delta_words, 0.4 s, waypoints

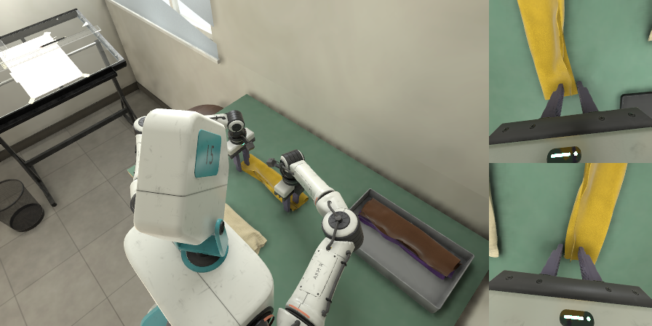R 101 1009 648, 3 100 3, 72 -4 69, 39. L -82 1008 849, 3 100 3, -72 5 -69, 34. Base. Camera 1025, -6 76 65, 100 7 0

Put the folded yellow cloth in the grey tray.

R down 1 away 1 close 4 L down 1 tipaway 0 close 3 B500500500
